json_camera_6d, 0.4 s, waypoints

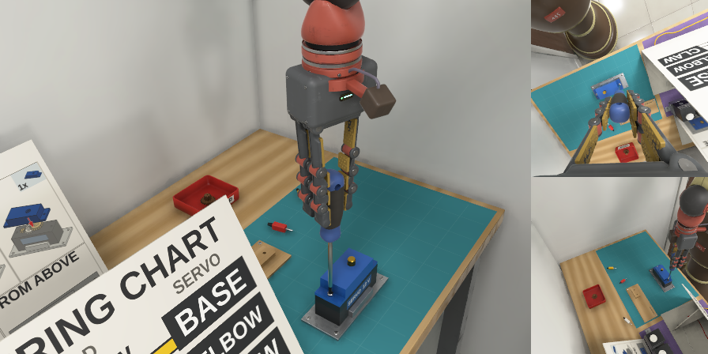R 82 28 672, 6 83 55, -85 33 -40, 31. Camera 613, -5 -83 -55
{"arm": {"position": [0.082, 0.028, 0.672], "rotation": [0.515, 0.443, -0.733, -0.855, 0.326, -0.404], "gripper": 0.031}}

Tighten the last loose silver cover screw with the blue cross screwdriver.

{"arm": {"position": [0.082, 0.028, 0.674], "rotation": [-0.397, 0.517, -0.758, -0.916, -0.174, 0.362], "gripper": 0.022}}
